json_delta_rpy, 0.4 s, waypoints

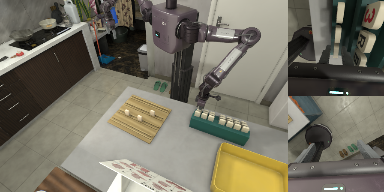R 354 -370 390, 0 0 -100, 0 -100 0, 110. L 125 440 53, 0 -1 -100, 88 47 0, 28. Base. Camera 826 894 943, -36 -63 -69, -83 55 -6

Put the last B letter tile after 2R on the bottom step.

{"right": {"position": {"x": -0.2, "y": -0.1, "z": 0.0}}, "left": {"position": {"x": -3.2, "y": 3.1, "z": 46.7}, "rotation": {"roll": 0.1, "pitch": -0.2, "yaw": 2.7}}, "base": {"forward": 0.0, "left": -0.1, "turn_left": 0.0}}
